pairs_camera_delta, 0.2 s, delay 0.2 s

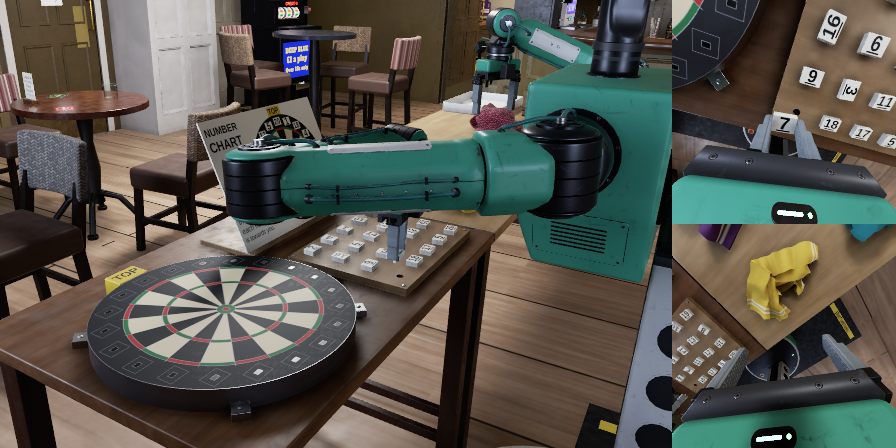R 410 -303 1577, -2 93 36, 86 -17 48, 110. L 118 50 1185, -2 93 37, 40 -33 86, 33. Base. Camera 545, 2 -93 -37

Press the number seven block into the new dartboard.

R: position x=+0 y=+0 z=-1 rotation rx=+0.1 ry=+0.0 rz=+0.0 | L: position x=-53 y=+17 z=-81 rotation rx=-0.5 ry=+1.6 rz=+0.5 grip=-10 | base forward=+0 left=+0 turn_left=+0.0
